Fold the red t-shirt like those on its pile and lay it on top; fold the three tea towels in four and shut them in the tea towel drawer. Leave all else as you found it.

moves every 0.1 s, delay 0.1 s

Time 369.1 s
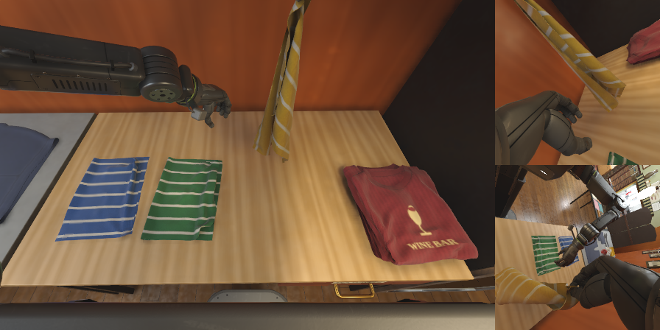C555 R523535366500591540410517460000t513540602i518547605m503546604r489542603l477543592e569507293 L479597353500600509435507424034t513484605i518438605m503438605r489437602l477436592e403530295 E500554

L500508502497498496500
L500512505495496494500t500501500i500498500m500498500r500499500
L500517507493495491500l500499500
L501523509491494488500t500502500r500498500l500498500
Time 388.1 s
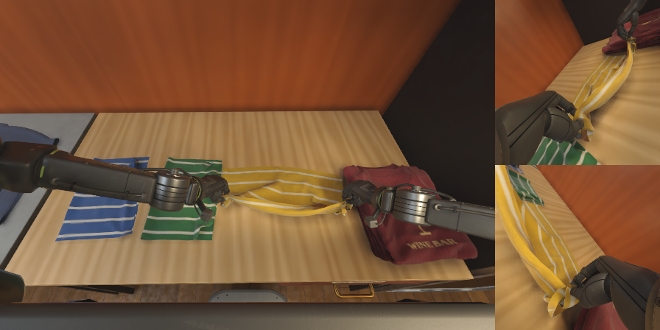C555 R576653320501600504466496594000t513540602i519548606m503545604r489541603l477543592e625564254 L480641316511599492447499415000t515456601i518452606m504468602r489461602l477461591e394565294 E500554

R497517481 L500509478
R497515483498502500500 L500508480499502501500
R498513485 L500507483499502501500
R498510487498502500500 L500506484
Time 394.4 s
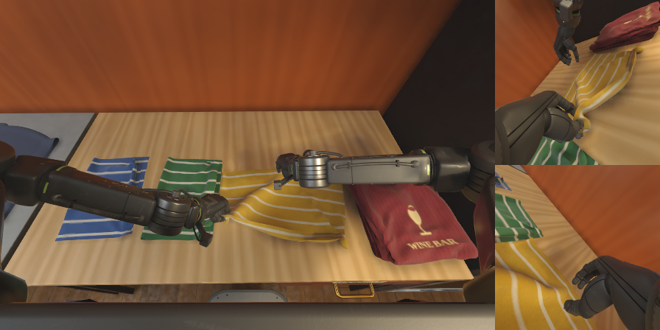C555 R524644340500600504476496597027t512520605i518559605m504560605r489560602l476561592e598574295 L480646304508599489444496418000t515456601i518452606m504468602r489461602l477461591e395570293 E500554

R447505523501503500500
R447507522501503500500
R448508521500503501500
R449510520
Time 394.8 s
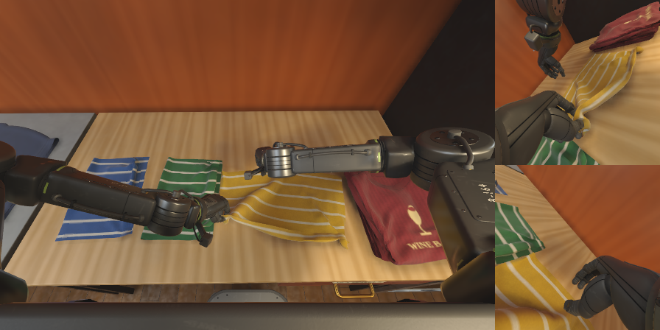C555 R508646348500600505479495598027t512520605i518559605m504560605r489560602l476561592e582577304 L480646304508599489444496418000t515456601i518452606m504468602r489461602l477461591e395570293 E500554

R452512519501502501500e447512511
R455513518501502501500e448511508
R459514516501503501500e451511504
R465514513
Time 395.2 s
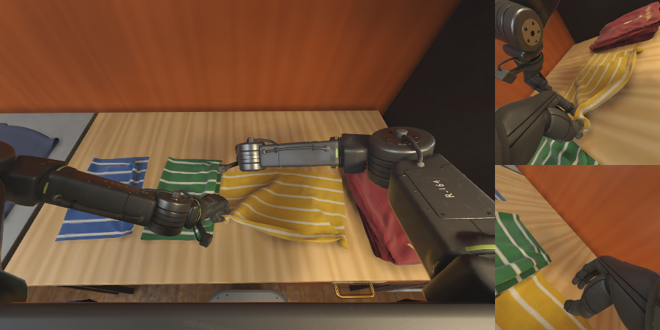C555 R492649355499600504482496598027t512520605i518559605m504560605r489560602l476561592e565581308 L480646304508599489444496418000t515456601i518452606m504468602r489461602l477461591e395570293 E500554

R471515510501502500500
R477516508
R483519506501501500500
R488521504
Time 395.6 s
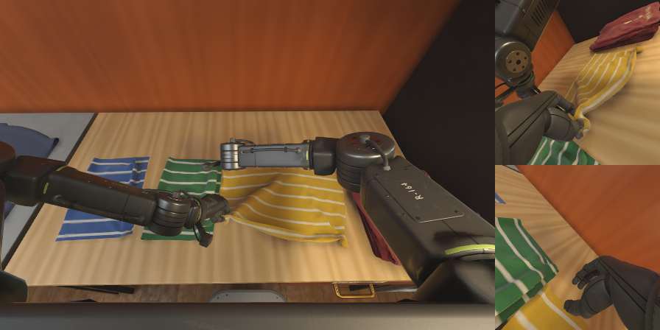C555 R481655359500600505485495599027t512520605i518559605m504560605r489560602l476561592e552585308 L480646304508599489444496418000t515456601i518452606m504468602r489461602l477461591e395570292 E500554

R492521502
R494518501
R496513500
R498508500
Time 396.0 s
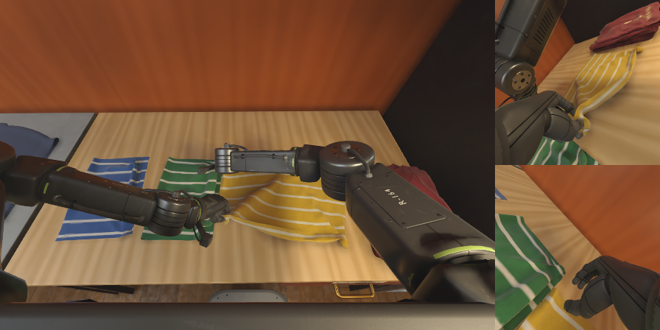C555 R478661360500600505485495599027t512520605i518559605m504560605r489560602l476561592e546589306 L480646304508599489444496418000t515456601i518452606m504468602r489461602l477461591e395570292 E500554

hold
hold
hold
hold
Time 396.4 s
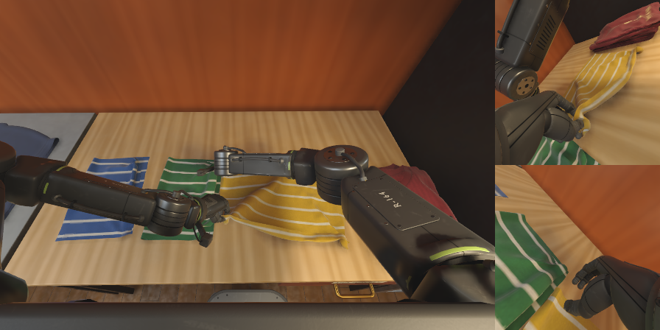C555 R477664361499600505485495599027t512520605i518559605m504560605r489560602l476561592e544590305 L480646304508599489444496418000t515456601i518452606m504468602r489461602l477461591e395570292 E500554

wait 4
R502501498
R502505497t500499500i500501500r500501500l500501500
R502510496
R502515496
R502518496
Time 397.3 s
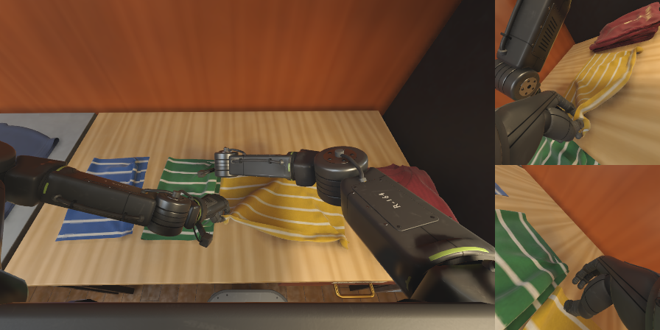C555 R477665360499600505485495599028t512519605i518560605m504560605r489560602l476562592e544591305 L480646304508599489444496418000t515456601i518452606m504468602r489461602l477461591e395570292 E500554

R502519496
R502520497e493515490
R501520498e492518488
R501517499e493517488
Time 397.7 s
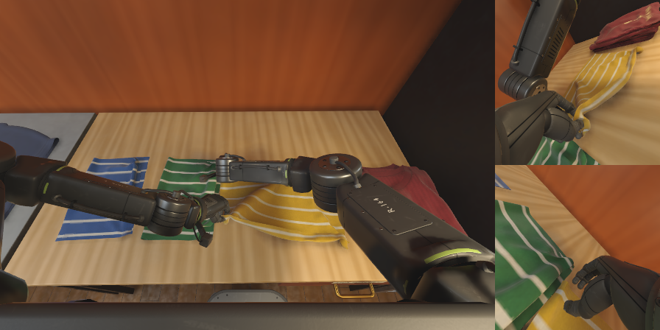C555 R478671359499600505485495599028t512519605i518560605m504560605r489561602l476562592e543595303 L480646304508599489444496418000t515456601i518452606m504468602r489461602l477461591e395570293 E500554

R501513498e494513490
Re496508493
hold
hold
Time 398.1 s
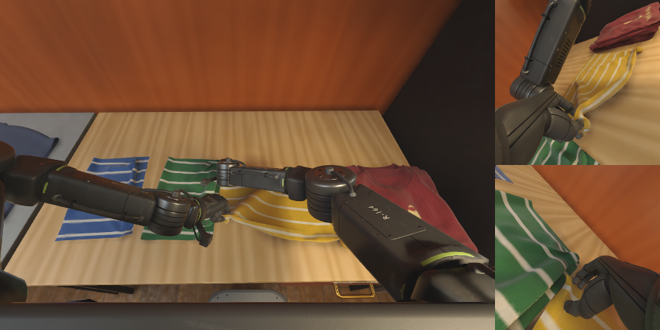C555 R478676359499600505485495599028t512519605i518560605m504560605r489561602l476562592e541599299 L480646304508599489444496418000t515456601i518452606m504468602r489461602l477461591e395570293 E500554

hold
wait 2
R501500499
R501501499
R501502499
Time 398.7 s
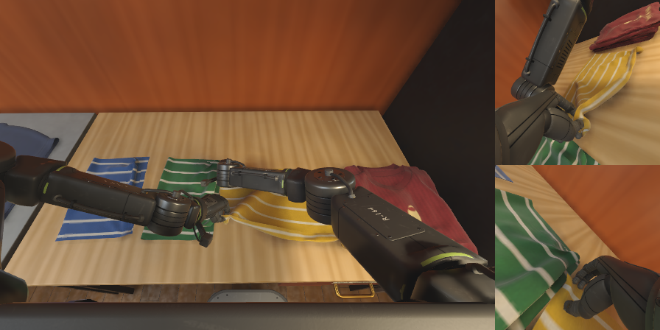C555 R478676359499600505485495599028t512519605i518560605m504560605r489561602l476562592e541600299 L480646304508599489444496418000t515456601i518452606m504468602r489461602l477461591e395570293 E500554

R501502499
R501502499
R501503499
hold
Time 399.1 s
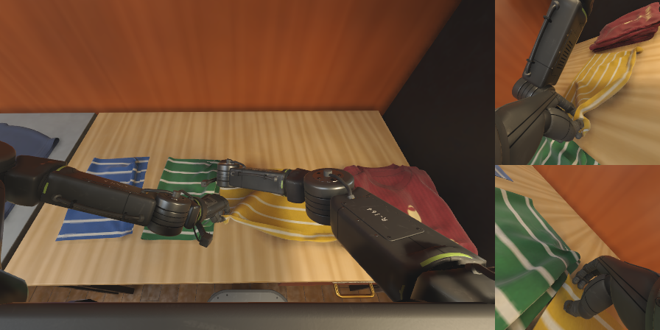C555 R478677359499600505485495599028t512519605i518560605m504560605r489561602l476562592e540600299 L480646304508599489444496418000t515456601i518452606m504468602r489461602l477461591e395570293 E500554

Rt500499500
hold
R501502499500500501500
hold
Rt501499500
Rt501501500i500498500m500498500r500498500l501498500
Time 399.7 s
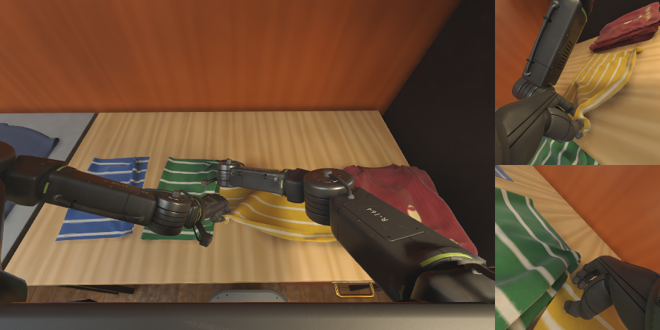C555 R478677360499600505485495599028t512519604i518560605m504560605r489561602l476562592e540600299 L480646304508599489444496418000t515456601i518452606m504468602r489461602l477461591e395570293 E500554

Rt501512498i500493499m500497499r500493500l501494500
Rt503525492i500487496m500493498
Rt504533486i499483494m500491497l500495500
Rt503524489i499487496m500492498r500496500l500496500
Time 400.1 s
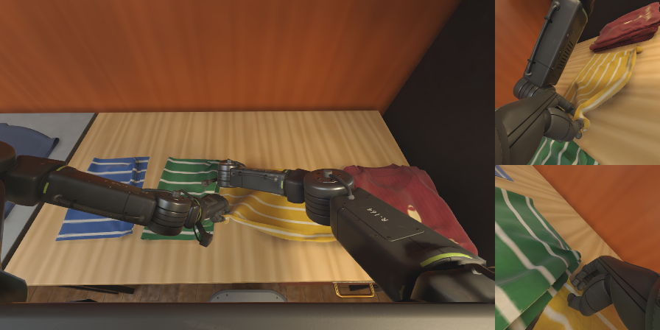C555 R478677359499600505485495599006t514535601i518551603m504555604r489555602l477557592e540600299 L480646304508599489444496418000t515456601i518452606m504468602r489461602l477461591e395570293 E500554

Rt501512495l500496500
R501500499t498479508i501506503m500505503r500503500l500503500
R501501499i501508503
R501499499i501509502
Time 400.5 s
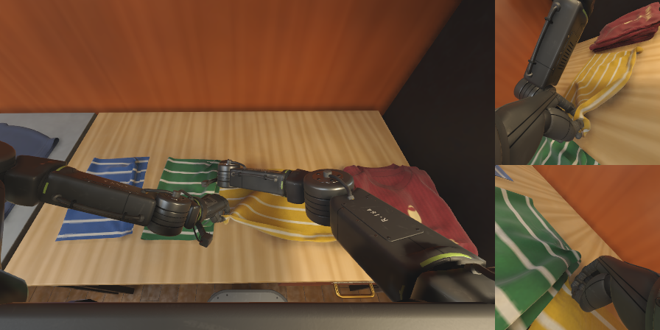C555 R478677359499600505485495599002t513536601i517550604m504552604r489554603l477555592e540601299 L480646304508599489444496418000t515456601i518452606m504468602r489461602l477461591e395570293 E500554

Rt500491502i501508501m500504501
Rt500491502i501507501
Rt500491502m499503501
Rt500490502
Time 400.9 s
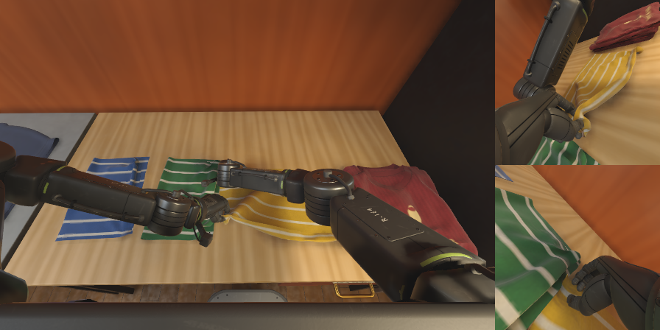C555 R478677359499600505485495599017t513528603i518559606m504556605r489556603l477558592e540600299 L480646304508599489444496418000t515456601i518452606m504468602r489461602l477461591e395570293 E500554

Ri499498500m499500500
Rt500501501i499492499m500494499r500494500l500495500
Rt500503500
Rt500504500i500493499m501494500r500494500l500495500
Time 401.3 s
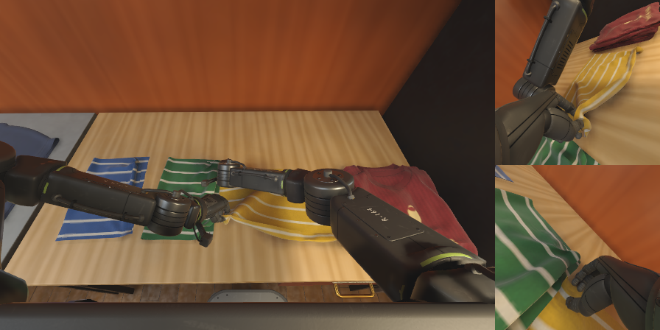C555 R477677359499600505485495599016t512525604i518555606m503553605r489553603l477555592e540600299 L480646304508599489444496418000t515456601i518452606m504468602r489461602l477461591e395570293 E500554

Rt500505500i500495500m500495500r500494499l500494500
Ri500496500m500495500r500494500l500494500
Rt500504500i500495500m500495500r500494500l500494500
Rt500505500i500495500m500495500r501495500l500494500
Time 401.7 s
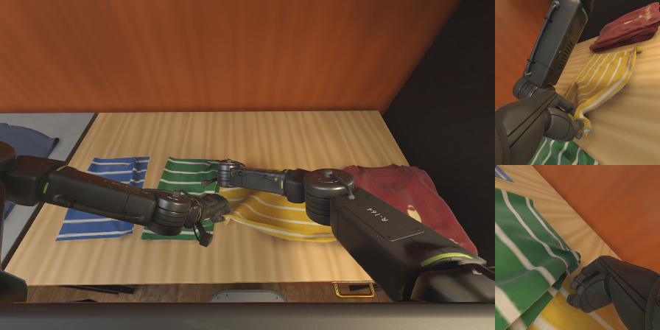C555 R477677359499600505485495599006t512529605i518549605m503547605r489546602l477548592e540600299 L480646304508599489444496418000t515456601i518452606m504468602r489461602l477461591e395570293 E500554

Rt500505500i500495500m500495500r501494500l500494500
Rt500505500i500495500m500495500r500495500l500494500
Rt500506500i500495499m500494500
Rt501506500i500494499
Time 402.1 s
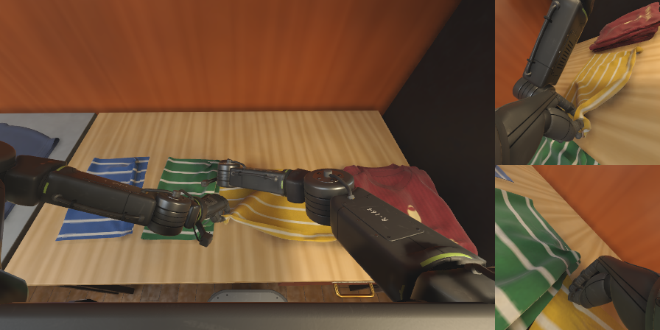C555 R477677359499600505485495599000t512533605i518543606m503542606r489540603l476541592e540600299 L480646304508599489444496418000t515456601i518452606m504468602r489461602l477461591e395570293 E500554

Rt501507499i500497499m500498499
Rt502519492i499491496m501495497
Rt505537481i497482490m502490494
Rt508546469i496475485m502487492
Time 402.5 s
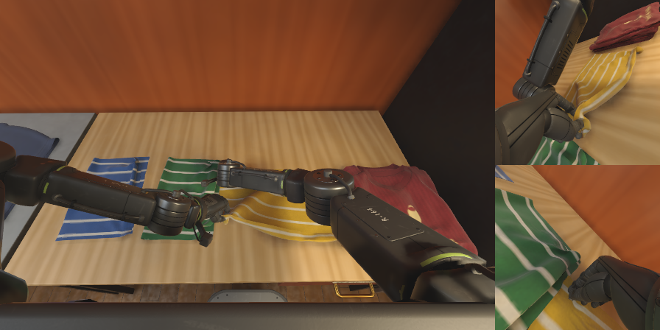C555 R477677359499600505485495599000t511537605i518541605m503539605r489539602l476540592e540600299 L480646304508599489444496418000t515456601i518452606m504468602r489461602l477461591e395570293 E500554

R501500499
Rt508539472i496477486
R501500498t508536473
hold
hold
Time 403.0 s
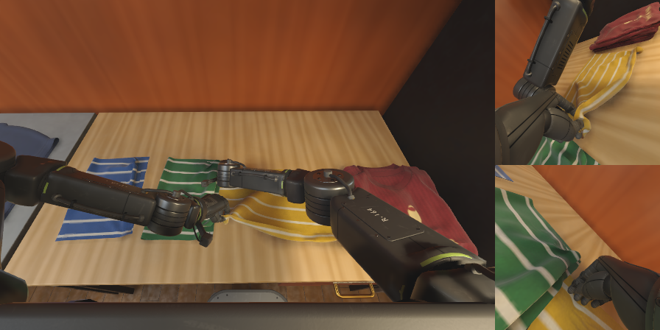C555 R478677359499600505485495599000t512546602i518540605m503538605r489539602l476540592e540600299 L480646304508599489444496418000t515456601i518452606m504468602r489461602l477461591e395570293 E500554

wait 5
R502496498
R502493497t508534474
R502489497t506524484i497484491m501494496r500502500l500503500
R502486498t503508496i498493497m500499499l499504500
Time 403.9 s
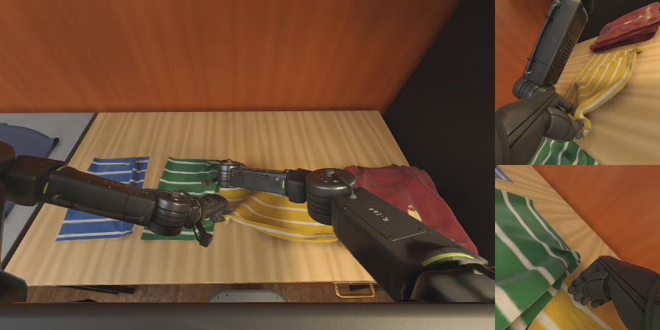C555 R478676359499600505485495599000t512546602i518540605m503537605r489539602l476540592e541600299 L480646304508599489444496418000t515456601i518452606m504468602r489461602l477461591e395570293 E500554

R501485499t501487502i500505500m500509501r500508500l500508500
R501486499t501489502i500502500m500505500r500504500l500504500
R501488499t501485502i500508500m500509500r500507500l501505500
R501491499t500488503i501504501m500505501r500502500l501501500
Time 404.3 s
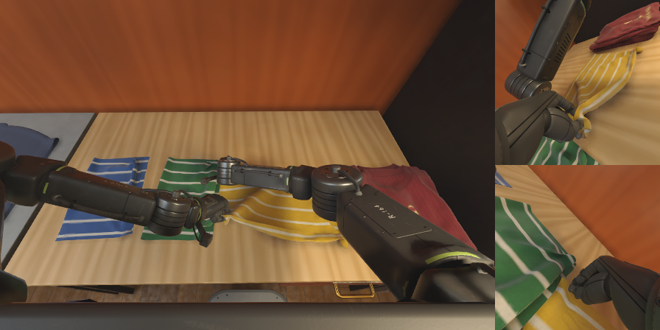C555 R478672359499600505485495599000t512544601i518542605m503541604r489544602l476546592e544599300 L480646304508599489443496418000t515456601i518452606m504468602r489461602l477461591e395570293 E500554

R501493499t500483503i500509502m499510502r500506500l501505500
Rt499477503i501513502m499510501r500510500l500511500
R501497499t499479502i500514501m500514501r501510500l500511500
Rt500487500m501512500r500509500
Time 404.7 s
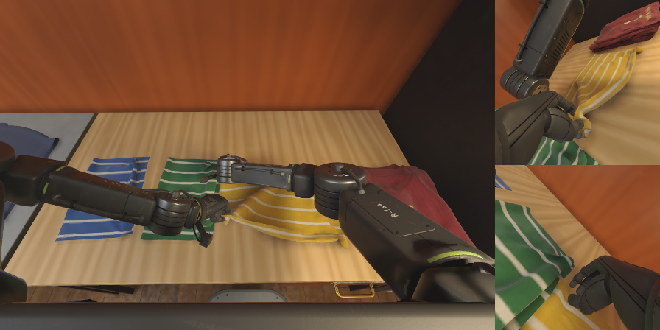C555 R478670359499600505485495599013t511526604i519554606m502551605r489553602l477555592e545598301 L480646304508599489444496418000t515456601i518452606m504468602r489461602l477461591e395570293 E500554

Rt501494500i499505499r500507500l500507499
Rt501498501i498501499
Rl500503500
Rt501499500i499502499m500502500r500502500l500503500
